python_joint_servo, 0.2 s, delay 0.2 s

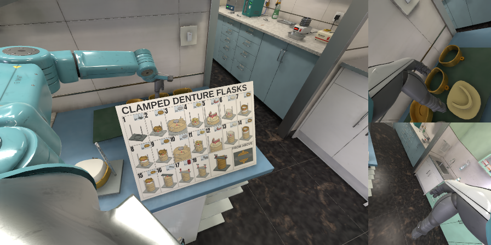R joints 78 109 -19 112 112 -101 15, 251 -468 434, 0 0 -100, 100 1 0, 96, tips 15 -12 123, 21 106 124, 4 106 125. L joints 95 77 -103 93 53 -59 67, 508 538 109, 1 3 -100, -79 -61 -3, 90, tips 15 6 124, 24 -99 125, 7 -100 126. Torso joints 376. Base. Head 40 44. Camera 109 53 526, 55 46 -70, 64 -77 0
right.servo_j([1.367, 1.901, -0.340, 1.958, 1.950, -1.761, 0.259])
right.gripper.move(0.096)
right.move_thumb(0.015, -0.012, 0.123)
right.move_index(0.021, 0.106, 0.124)
right.move_middle(0.004, 0.106, 0.125)
left.servo_j([1.662, 1.338, -1.796, 1.617, 0.923, -1.031, 1.175])
left.gripper.move(0.090)
left.move_thumb(0.015, 0.006, 0.124)
left.move_index(0.024, -0.099, 0.125)
left.move_middle(0.007, -0.100, 0.126)
torso.move(0.376)
base.move(0.000, 0.000, 0.000)
head.move(0.699, 0.769)

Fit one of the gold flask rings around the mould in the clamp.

right.servo_j([1.363, 1.900, -0.336, 1.958, 1.949, -1.763, 0.261])
left.servo_j([1.661, 1.339, -1.796, 1.618, 0.922, -1.028, 1.175])
base.move(0.000, 0.006, -0.041)
